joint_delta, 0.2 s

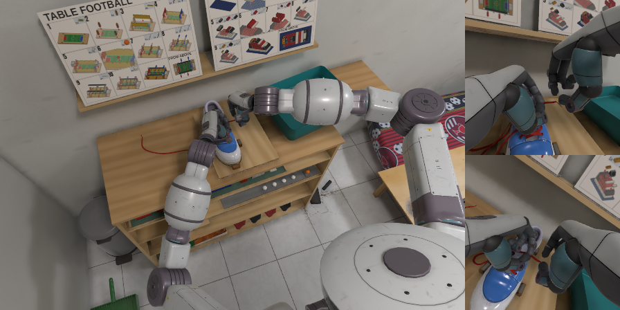R joints 132 34 -97 97 58 -64 69, 869 -22 933, 8 7 -99, 99 9 9, 3, tips 24 41 134, 26 75 136, 9 55 93. L joints 74 26 -32 103 36 -52 53, 881 14 903, 28 -66 -69, -95 -7 -32, 0, tips 24 -51 133, 28 -65 135, 9 -55 79. Torso joints 315. Base. Camera 176 271 1826, 51 -20 -84, -37 -93 0

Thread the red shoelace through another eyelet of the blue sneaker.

R501502500502501500499499t500500500i500500500m500500500 Lt501491495i502509495m500500500 B500500500
